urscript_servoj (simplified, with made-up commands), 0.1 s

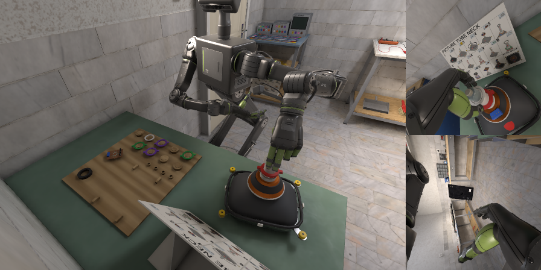R joints 40 -9 -90 95 -65 48 -119, 13 257 173, -94 11 34, -12 80 -59, 96, tips 15 -12 123, 21 106 124, 4 106 125, -13 107 122, -28 104 102. L joints 103 106 -85 107 73 -75 30, 354 585 239, 2 0 -100, -87 -49 -2, 45, tips 15 -16 124, 24 -77 125, 6 -76 125, -10 -42 59, -22 -41 53. Torso joints 379. Base. Camera 753 774 650, -47 -63 -62, -79 62 -3
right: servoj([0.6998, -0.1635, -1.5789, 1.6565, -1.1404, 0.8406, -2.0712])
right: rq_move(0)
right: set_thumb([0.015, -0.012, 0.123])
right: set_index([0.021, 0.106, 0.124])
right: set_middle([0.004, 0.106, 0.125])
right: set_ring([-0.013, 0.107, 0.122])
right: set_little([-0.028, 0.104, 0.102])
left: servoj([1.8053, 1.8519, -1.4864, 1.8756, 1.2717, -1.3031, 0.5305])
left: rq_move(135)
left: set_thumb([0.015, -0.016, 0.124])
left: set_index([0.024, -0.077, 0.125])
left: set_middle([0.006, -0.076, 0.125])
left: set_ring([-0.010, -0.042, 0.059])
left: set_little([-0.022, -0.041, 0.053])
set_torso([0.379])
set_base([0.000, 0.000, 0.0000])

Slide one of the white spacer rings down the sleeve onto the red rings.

right: servoj([0.6983, -0.1634, -1.5793, 1.6543, -1.1401, 0.8416, -2.0737])
left: servoj([1.8507, 1.8571, -1.5488, 1.8778, 1.2539, -1.2888, 0.5314])
left: rq_move(174)
left: set_thumb([0.015, -0.023, 0.124])
left: set_index([0.024, -0.073, 0.125])
left: set_middle([0.006, -0.073, 0.124])
left: set_ring([-0.010, -0.041, 0.059])
left: set_little([-0.021, -0.041, 0.053])
set_base([0.000, 0.000, 0.0001])
